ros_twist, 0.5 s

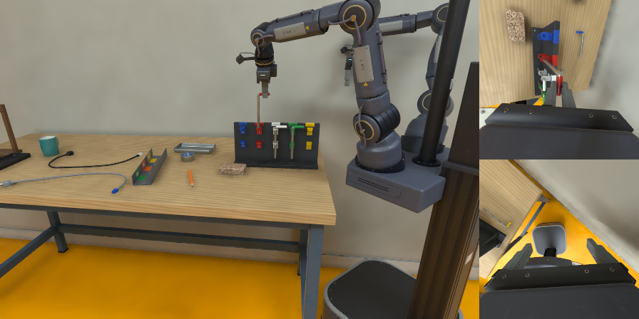R 412 -170 1151, 0 0 -100, 0 -100 0, 110. L 438 356 1155, 27 -26 -93, 66 -65 38, 10. Base. Camera -471 1102 1335, 77 -52 -36, -57 -82 -3

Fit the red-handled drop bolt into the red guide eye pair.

right_twist: {linear: {x: 0.000, y: 0.000, z: 0.000}, angular: {x: 0.00, y: 0.00, z: 0.00}}
right_gripper: {position: 0.110}
left_twist: {linear: {x: -0.001, y: 0.000, z: -0.013}, angular: {x: 0.00, y: 0.00, z: 0.00}}
left_gripper: {position: 0.000}
cmd_vel: {linear: {x: 0.000, y: 0.000}, angular: {z: 0.000}}
